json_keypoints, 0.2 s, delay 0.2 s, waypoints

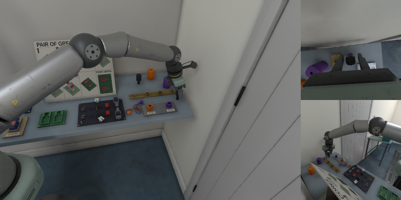R 577 -548 41, 9 -28 -96, -95 -30 0, 44. Base. Camera -150 -444 617, 75 4 -66, 10 -99 5
{"arm": {"points": [566.3, -514.6, 155.6, 607.7, -538.7, 41.0, 546.7, -558.1, 40.9]}, "base": [0.0, 0.0, 0.000]}

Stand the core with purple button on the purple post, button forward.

{"arm": {"points": [566.1, -514.2, 156.2, 593.8, -542.8, 41.7, 560.5, -553.6, 41.7]}, "base": [-0.3, -0.1, 0.000]}
